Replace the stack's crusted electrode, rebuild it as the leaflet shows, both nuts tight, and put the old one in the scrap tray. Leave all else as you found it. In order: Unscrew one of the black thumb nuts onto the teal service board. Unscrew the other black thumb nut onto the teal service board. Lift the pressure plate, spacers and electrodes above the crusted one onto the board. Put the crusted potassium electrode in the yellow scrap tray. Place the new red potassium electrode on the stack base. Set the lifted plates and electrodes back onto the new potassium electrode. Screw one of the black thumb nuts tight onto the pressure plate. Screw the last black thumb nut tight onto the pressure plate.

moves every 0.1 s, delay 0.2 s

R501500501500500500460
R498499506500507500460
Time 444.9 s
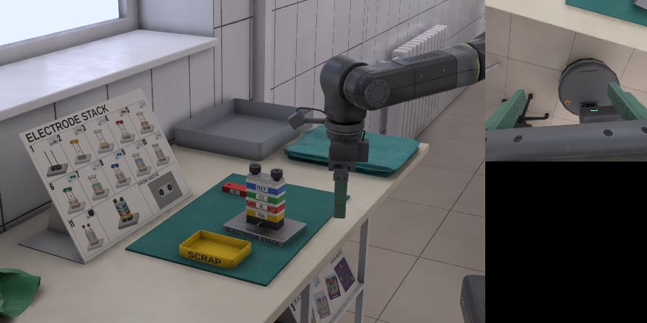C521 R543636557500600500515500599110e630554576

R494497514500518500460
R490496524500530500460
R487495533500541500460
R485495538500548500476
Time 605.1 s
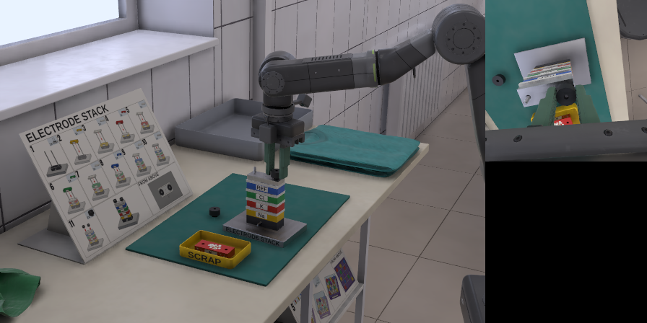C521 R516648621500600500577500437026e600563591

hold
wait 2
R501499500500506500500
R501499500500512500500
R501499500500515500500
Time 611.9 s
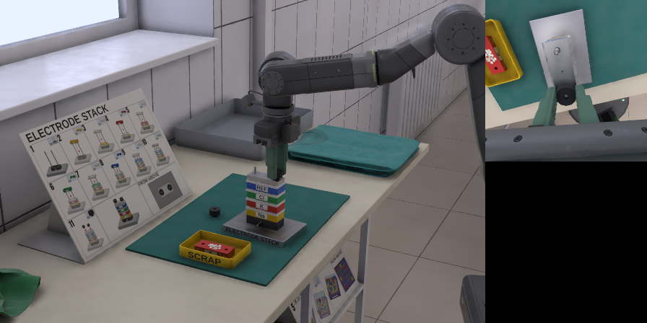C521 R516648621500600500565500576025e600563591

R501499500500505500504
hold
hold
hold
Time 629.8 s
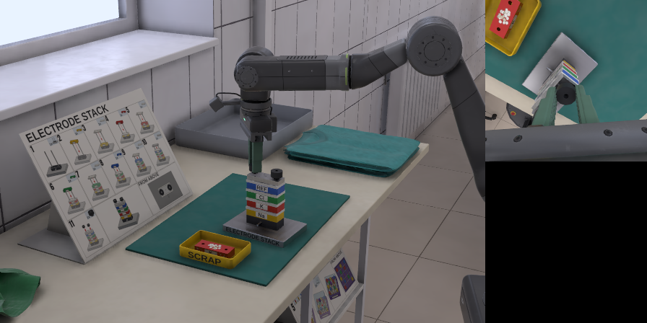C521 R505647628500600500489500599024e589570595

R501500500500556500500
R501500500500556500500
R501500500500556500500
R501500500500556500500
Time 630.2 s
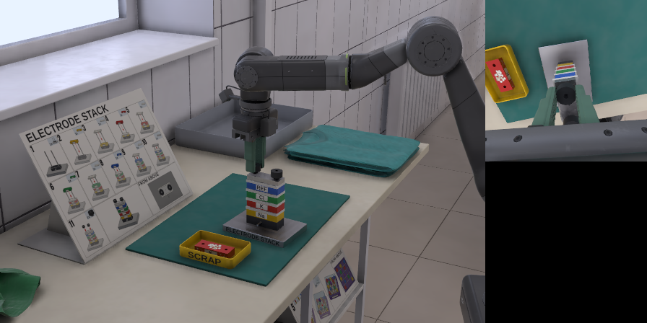C521 R505647628500600500567500574024e589570595

R501500500500556500500
R501500500500556500500
R501500500500556500500
R501500500500556500500
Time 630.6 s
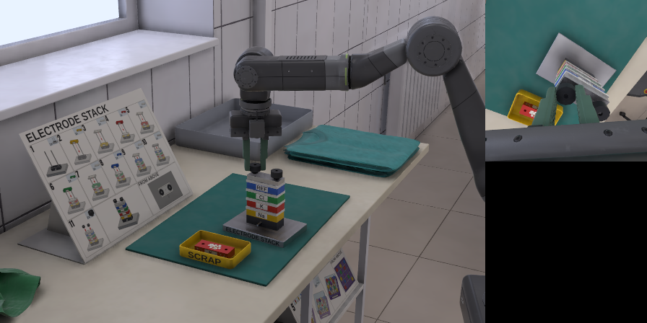C521 R504647628500600500600500498024e589570595

R501500500500556500500
R501500500500556500500
R501500500500553500500
R501500500500548500500
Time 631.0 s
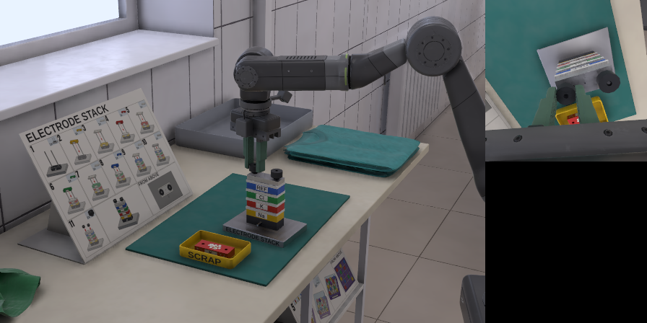C521 R504647628500600500572500430024e589570595

R501500500500535500500
R501500500500517500500
hold
hold
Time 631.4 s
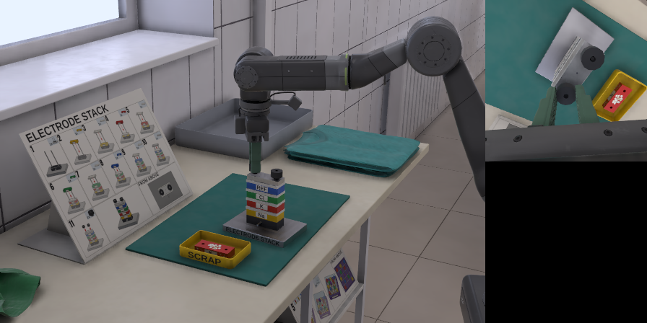C521 R504647628500600500508500400024e589570595

R501500500500500500510
R501500500500500500509
hold
hold
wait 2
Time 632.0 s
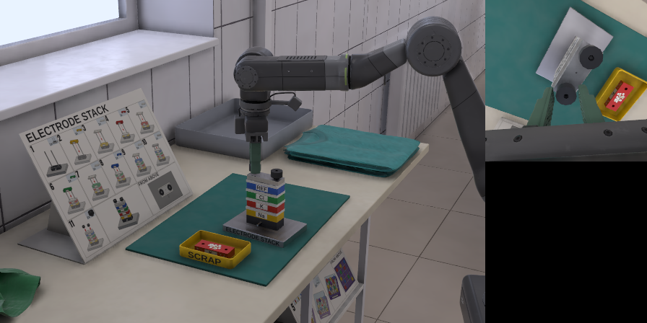C521 R504647628500600500506500400033e589570595

R501499500500496500500
R501499500500480500500
R501499499500463500500
R501499499500451501500
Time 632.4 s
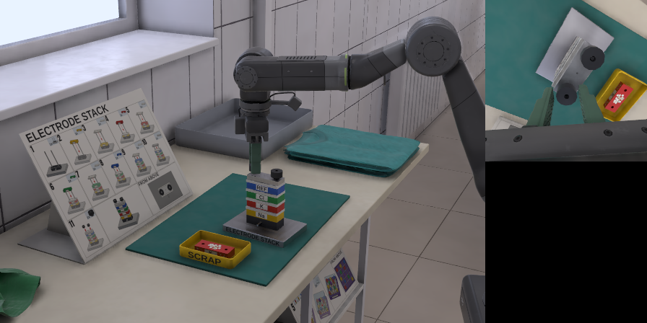C521 R504647629500600500508500400033e589570595

R501499500500445501500
R502499500500444500500
R501499500500443500500
R501499499500443500500
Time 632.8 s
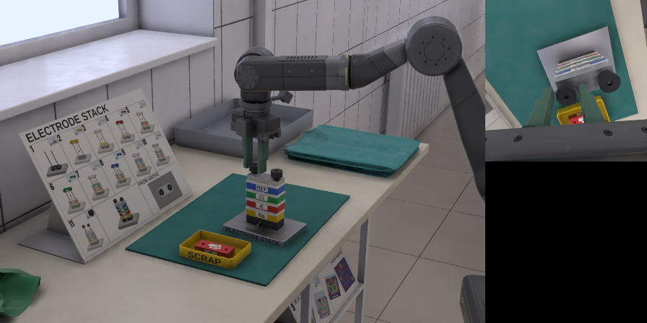C521 R504647628500600500577500437033e589570595

R501499499500443500500
R501499500500443500500
R501500500500443500500
R501500500500443500500
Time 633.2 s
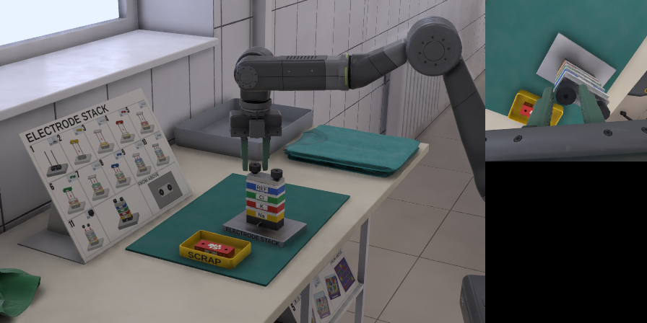C521 R504647628500600500598500519033e589570595

R501499499500443500500
R501499500500443501500
R501499500500443501500
R501499500501443500500
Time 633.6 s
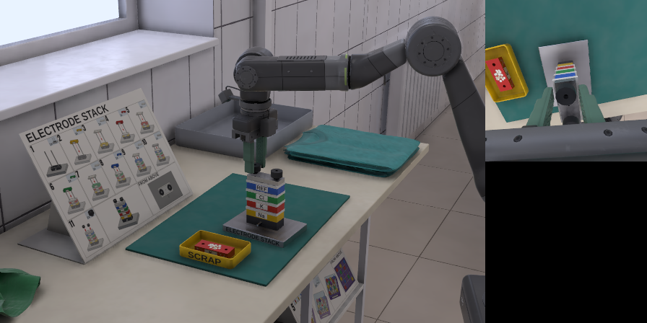C521 R504647628500600500549500587033e589570595

R501499499501443500500
R501500499500443500500
R501499500500443500500
R501499500500443500500
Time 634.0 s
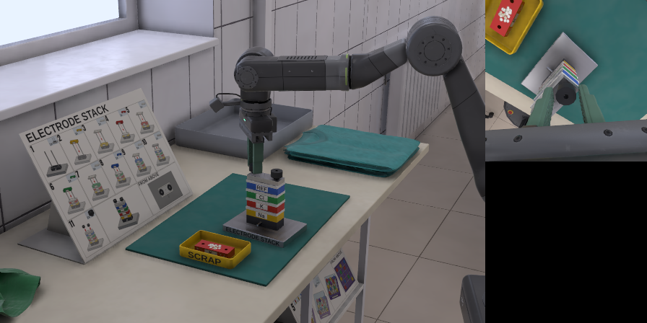C521 R504647628500600500475500597033e589570595

R501499500500443500500
R501500500500444500500
R501500500500444501500
R501499499500443501500
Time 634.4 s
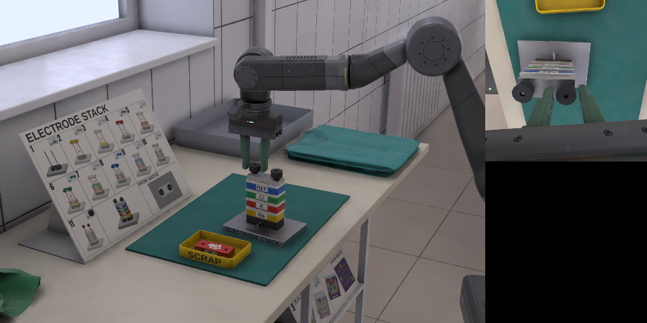C521 R504647628500600500406500533033e589570595

R501498499501443500500
R501499500501448500500
R501500500500456500500
R501499500500473500500
